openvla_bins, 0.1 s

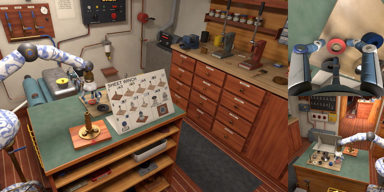R -357 28 1359, -3 85 53, 80 -30 52, 63, tips 0 -40 147, 34 20 147, -34 20 147. Base. Camera 793, 3 -85 -53

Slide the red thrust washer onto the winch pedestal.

128 130 129 128 128 128 114 128 128 128 128 128 128 128 128 128 128 128 128
